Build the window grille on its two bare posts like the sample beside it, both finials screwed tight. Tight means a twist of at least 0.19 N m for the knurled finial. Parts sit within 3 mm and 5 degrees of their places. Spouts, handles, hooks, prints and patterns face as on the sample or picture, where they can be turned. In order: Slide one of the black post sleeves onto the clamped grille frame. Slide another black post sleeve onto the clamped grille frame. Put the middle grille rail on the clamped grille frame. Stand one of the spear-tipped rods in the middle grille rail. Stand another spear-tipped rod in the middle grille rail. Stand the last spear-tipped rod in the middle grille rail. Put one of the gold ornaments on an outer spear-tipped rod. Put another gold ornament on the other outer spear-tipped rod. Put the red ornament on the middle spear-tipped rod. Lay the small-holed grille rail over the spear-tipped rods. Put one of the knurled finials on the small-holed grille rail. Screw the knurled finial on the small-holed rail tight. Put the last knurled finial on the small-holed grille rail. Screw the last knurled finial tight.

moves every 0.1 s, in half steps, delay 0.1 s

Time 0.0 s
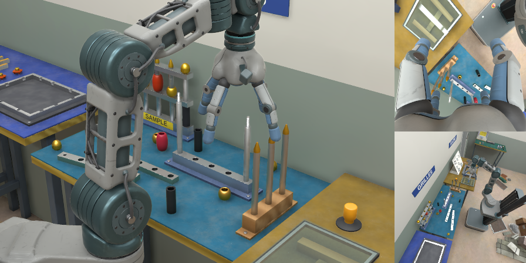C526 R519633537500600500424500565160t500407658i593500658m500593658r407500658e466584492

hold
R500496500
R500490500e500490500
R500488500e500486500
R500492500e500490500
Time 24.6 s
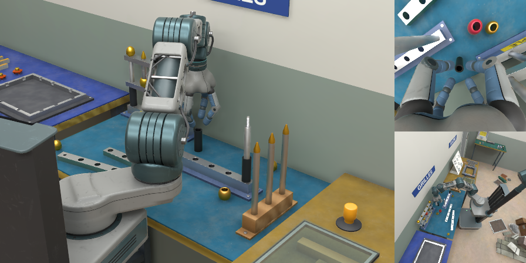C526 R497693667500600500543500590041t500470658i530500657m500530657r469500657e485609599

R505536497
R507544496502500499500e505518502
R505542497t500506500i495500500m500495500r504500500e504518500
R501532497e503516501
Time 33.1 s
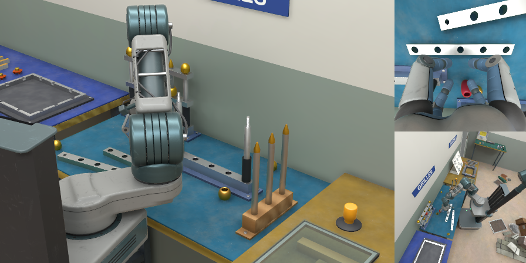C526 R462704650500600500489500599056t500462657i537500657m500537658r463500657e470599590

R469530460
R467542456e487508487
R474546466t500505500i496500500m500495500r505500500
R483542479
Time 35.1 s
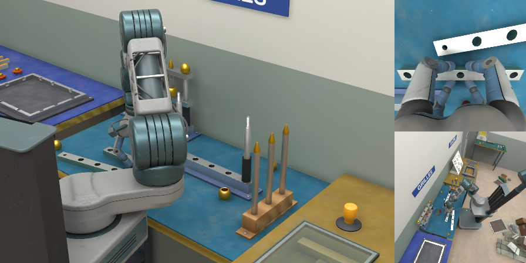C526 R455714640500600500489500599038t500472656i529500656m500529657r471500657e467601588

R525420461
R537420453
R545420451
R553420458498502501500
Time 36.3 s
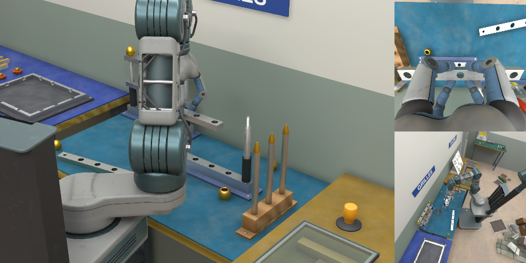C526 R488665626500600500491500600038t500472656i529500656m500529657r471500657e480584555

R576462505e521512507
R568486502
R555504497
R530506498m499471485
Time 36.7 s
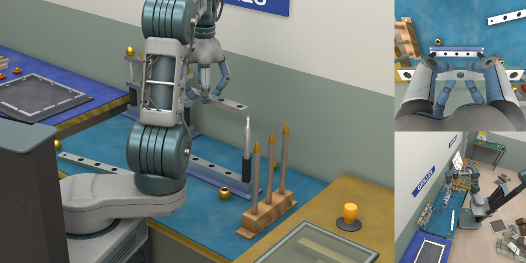C526 R503656626499600500492500600038t500472656i529500656m500529657r471500657e485586557

R511502499m499471485
Rm499471485
Rm499471484
R500500500m498471484
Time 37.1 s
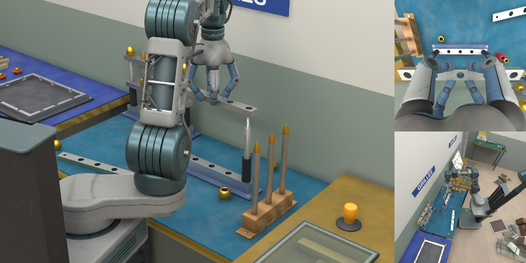C526 R507657626500600500492500600038t500472656i529500656m500529657r471500657e486586557

R500504500499502498500m498471485
R498512501m498471485
R498524501m498471485
R500532500i473500486m498471485
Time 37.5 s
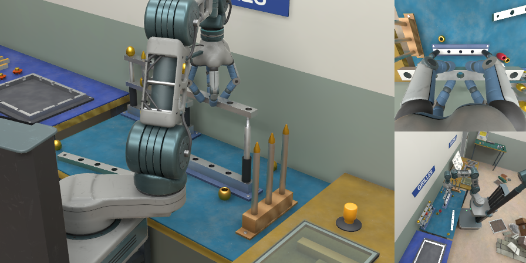C526 R507658626500600500493500600038t500472656i529500656m500529657r471500657e486586558

R500540500m498471485
R497546499m498471485
R497554499m498471485
R500560500m498471485
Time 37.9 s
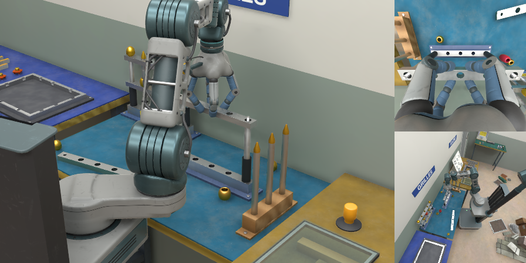C526 R507667626500600500493500600038t500472656i529500656m500529657r471500657e486587559

R500568500m498471485
R500570500m498471485
R500562500m498471485r529500485
R500548500m498471485
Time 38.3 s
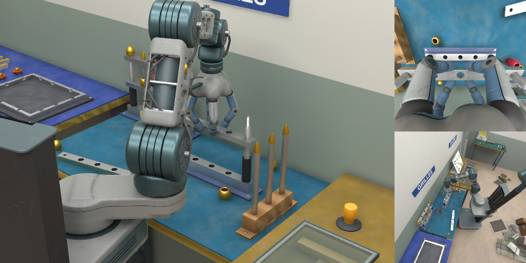C526 R507681626500600499493501600038t500472656i529500656m500529657r471500657e488589563

R499532498m498471485
R499520498m498471485
R500508500m498471485
Rm498471485
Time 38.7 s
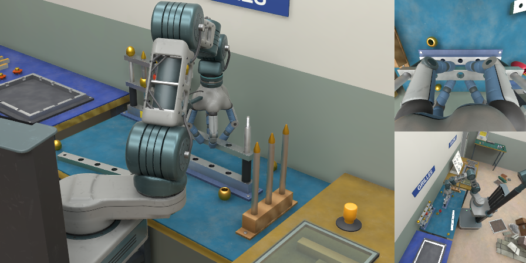C526 R507689626500600500493500600038t500472656i529500656m500529657r471500657e488591565

Rm498471485
Rm498471485
Rt500513495i479500491m498478490r522500490
Rt500505498i493500497m499492497r508500497
Rt500499500i501500500m500501500r499500500
R500500500t500497500i503500500m500503500r497500500
R501494497t500495500i504500500m500505500r495500500
R503472492t500490500i510500500m500510500r490500500
R507446483t500490500i511500500m500511500r490500500
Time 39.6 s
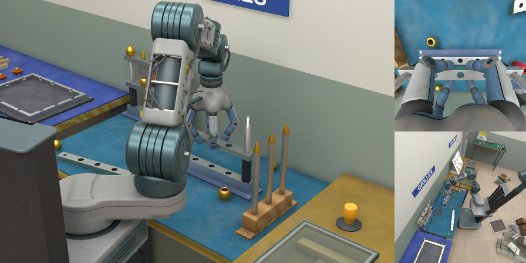C526 R507689626500600500493500600046t500468657i532500657m500532657r467500657e488591565

R513424469t500494500i506500500m500506500r494500500
R518414455t500506500i494500500m500493500r506500500
R522410445t500511500i489500500m500488500r511500500
R525412438t500511500i489500500m500488500r511500500
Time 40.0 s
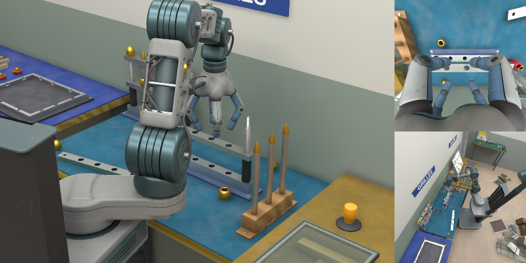C526 R510674620501600500493500600060t500461657i540500657m500540657r460500657e487586555

R528422430t500501500i498500500m500497499r502500500
R530436422t500507498i489500496m500488496r512500496
R535456413t500504500i496500500m500497500r504500500
R539472404t500503501i498500501
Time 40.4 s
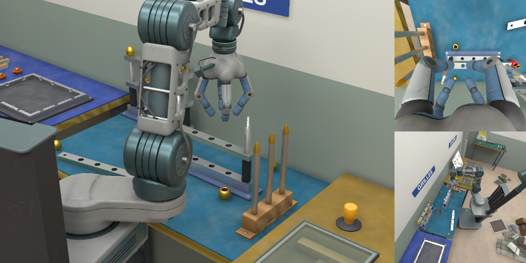C526 R515658605501600500493500600040t500470657i530500656m500528656r471500656e484583541

R541484399t500499501i500500501m500500501r500500501
R540490397t500508497i487500495m500486495r514500495e488498432
R539494398500500500500t500504499i495500499m500495499r505500499
R538496401t500508497i489500495m500489495r511500495
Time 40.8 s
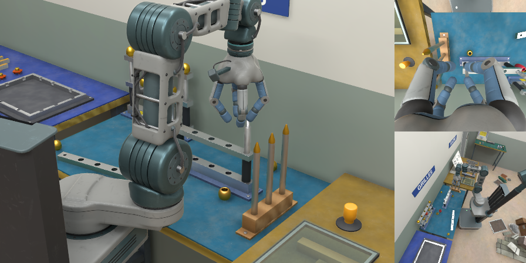C526 R524654584500600500493500600029t500475656i524500656m500523656r477500656e482582526

R533498419t500496502i507500503m500508503r492500503
R527500437
R515502463
hold
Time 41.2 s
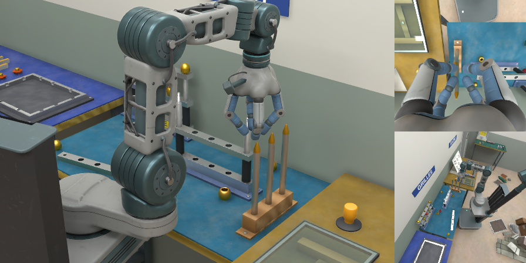C526 R531653566500600501492499600027t500476657i523500656m500522656r478500656e478581517

R500500500
hold
R500504500
R502526504
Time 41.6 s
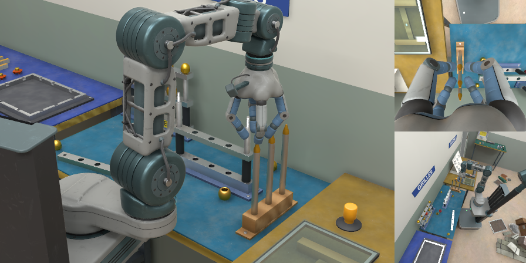C526 R532653565500600500493500600033t500474657i526500657m500526657r474500657e478581516

R504552504
R504572503
R501580502
R500578500500500500500
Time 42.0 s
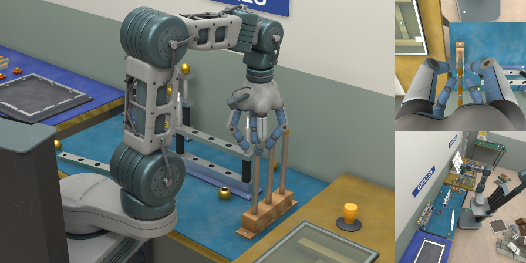C526 R532663565500600500493500600033t500474657i526500657m500526657r474500657e480582518

R500566500t500504500i496500500m500496500r504500500
R500548500
R500530500t500505500i496500500m500495500r504500500
R499514498t500505500i496500500m500495500r504500500
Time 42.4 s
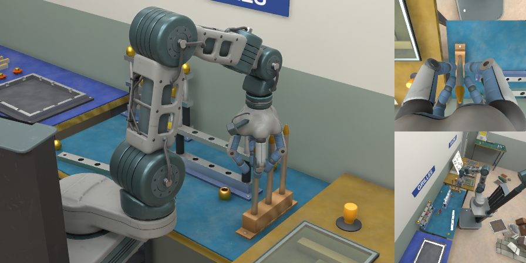C526 R532677565500600500492500600027t500477657i524500657m500523657r476500657e484582521

R500504500t500504500i496500500m500496500r504500500
R500500500t500505500i496500500m500495500r504500500
Rt500505500i496500500m500495500r504500500
Rt500505500i496500500m500495500r504500500
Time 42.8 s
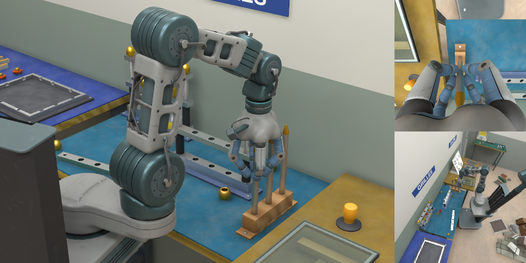C526 R532679565500600500493500600017t500482657i519500657m500518657r481500657e484583522

Rt500499500i496500500m500499500r504500500
Ri496500500m500500499r505500500
Rt500505498i496500498m500494497r504500498
R500496500t500513494i485500491m500482491r515500491
R500468500t500519490i475500484m500472484r525500484
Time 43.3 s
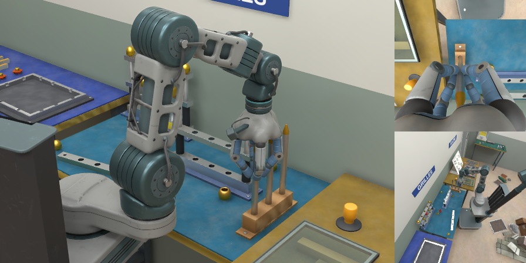C526 R532679565500600500493500600012t500485657i515500657m500516657r484500658e484583522

R500436500t500520489i472500482m500470481r528500481
R499412503t500519489i473500482
R496404509r527500482
R487414527
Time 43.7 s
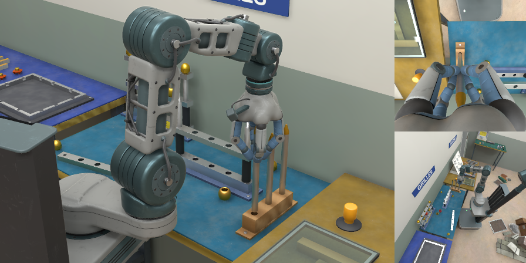C526 R532665565500600500493500600009t500486657i514500657m500515657r486500657e481582519

R477430547
R466454571
R457472589
R453482597
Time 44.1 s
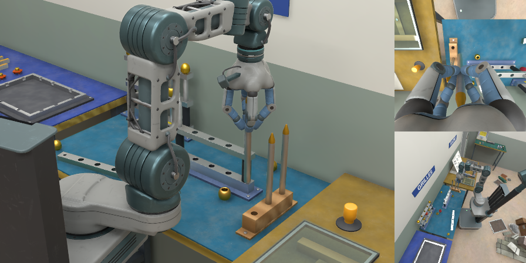C526 R527652577500600500493500600009t500486657i514500657m500515657r486500657e479581521

R450484601
R450484601
R450484601
R450484601e514510569
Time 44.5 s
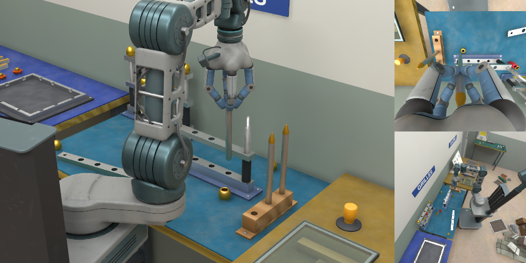C526 R516648598500600500493500600009t500486657i514500657m500515657r486500657e482582533

R452484600
R452484596
R453484595
R460488580
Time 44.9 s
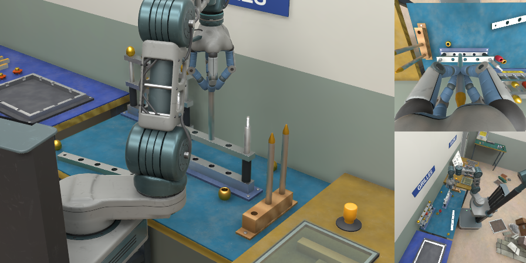C526 R505645619500600500493500600009t500486657i514500657m500515657r486500657e484584549

R469490563
R483494533
R495498512
Ri474501483m500470480r526501483
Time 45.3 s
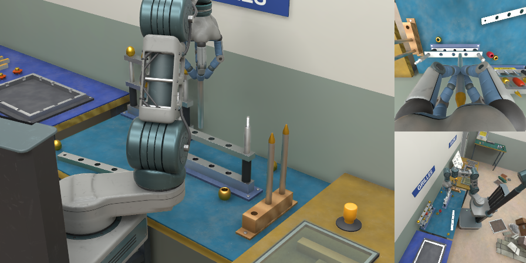C526 R500643630500600500493500600009t500486657i514500657m500515657r486500657e483585561

hold
R498500501
R492504511
R484508521
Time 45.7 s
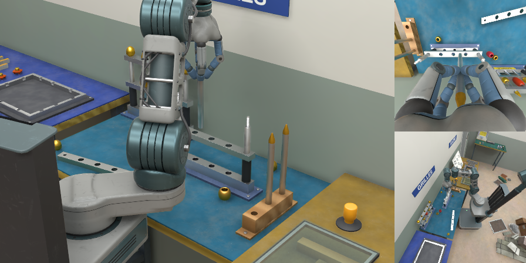C526 R500643631500600500493500600009t500486657i514500657m500515657r486500657e483585561

R482516527
R483522524
R489530514
R495538507
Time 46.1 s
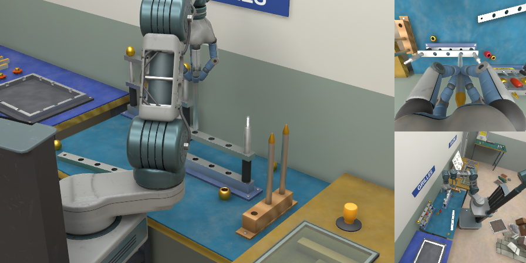C526 R496647636500600500493500600009t500486657i514500657m500515657r486500657e482586565

R498550501
R502558499
R501566497
R501570497503500501500
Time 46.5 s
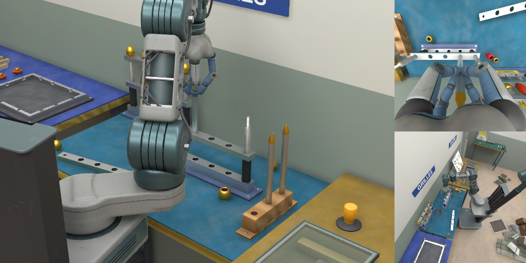C526 R496659636500600500492500600009t500486657i514500657m500515657r486500657e483587566

R501566497
R500560500t500520488i474501483r526501483
R500552500i474501483r526501483
R500544500i474501483r526501483e505514506
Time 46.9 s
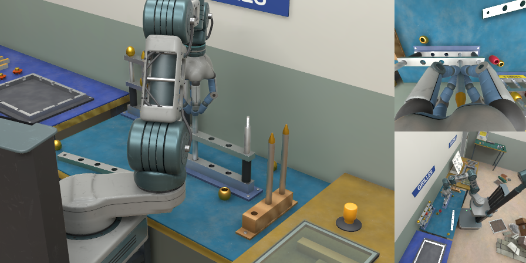C526 R496673636500600501493499600009t500487657i514500657m500515657r486500657e483588567

R502532499i474501483m500469479r526501483
R500520500i474501483r526501483
R500510500i474501483r525501483
Ri475501483r525501484
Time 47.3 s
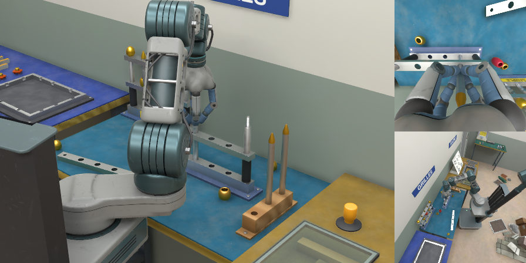C526 R496679636500600501493499600009t500487657i514500656m500515657r486500657e484591568

Ri475501483r525501484
R500504500i475501484r525501484
Rt500515492i480501489m500476486r519501489
Rt500505498i493500497m500492496r507500497
R500502500t500499500i501500500m500501500r499500500
Rt500497500i503500500m500503500r497500500
R500496500t500495500i505500500m500505500r495500500
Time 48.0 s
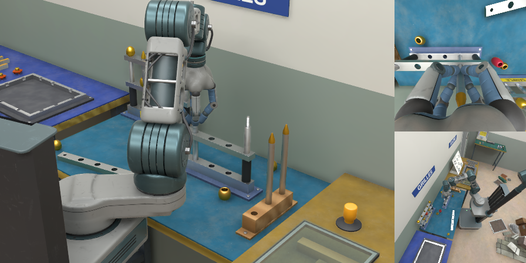C526 R496679636500600501493499600012t500485657i515500657m500516657r484500657e484591568

R500472500t500488500i511500500m500511500r489500500
R501444502t500490500i509500500m500509500r491500500
R502418499497500499500t500494500
R502406499m500502500r498500500
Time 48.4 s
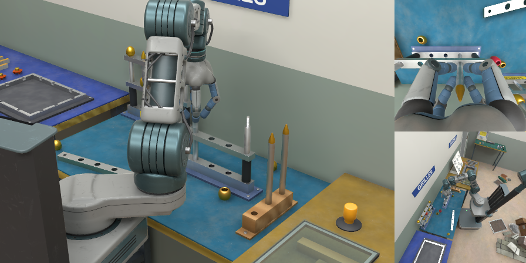C526 R496673636500600501493499600031t500475657i524500657m500525658r475500657e484589567

R507406492
R514418479
R530442461
R545468442
